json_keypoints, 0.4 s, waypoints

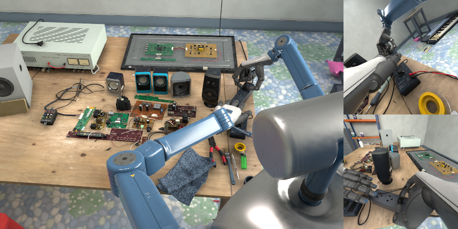R 704 -665 498, -23 51 -83, 94 33 -6, 14, tips 25 41 155, 25 90 157, 9 64 89, -14 61 80, -31 59 73. L 585 -444 450, 9 -16 -98, -46 87 -19, 42, tips 79 -148 105, 38 -203 137, 6 -218 144, -25 -206 138, -57 -175 121. Camera -48 410 1575, 55 -45 -70, -64 -77 -2
{"right": {"points": [732.1, -725.8, 597.1, 687.9, -670.7, 498.6, 720.0, -659.3, 496.4], "thumb": [24.7, 41.3, 155.2], "index": [25.3, 89.7, 156.9], "middle": [8.8, 63.7, 89.0], "ring": [-14.4, 61.1, 79.9], "little": [-31.2, 59.4, 72.6]}, "left": {"points": [573.6, -424.4, 568.0, 570.5, -416.8, 444.3, 599.0, -470.4, 455.8], "thumb": [78.8, -147.6, 105.4], "index": [38.0, -203.4, 137.2], "middle": [6.1, -218.1, 144.3], "ring": [-25.1, -205.9, 138.4], "little": [-56.7, -174.7, 120.9]}}

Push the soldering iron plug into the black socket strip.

{"right": {"points": [732.9, -726.4, 601.2, 695.4, -668.9, 502.3, 714.2, -662.2, 501.0], "thumb": [25.4, 48.3, 152.6], "index": [26.4, 82.3, 153.7], "middle": [8.8, 63.9, 89.4], "ring": [-14.6, 61.5, 79.6], "little": [-30.6, 59.4, 72.5]}, "left": {"points": [575.4, -424.8, 563.8, 573.4, -420.2, 441.6, 595.5, -461.4, 448.8], "thumb": [79.4, -147.7, 105.4], "index": [38.0, -203.5, 137.1], "middle": [6.1, -208.7, 153.7], "little": [-56.6, -174.0, 120.5]}}
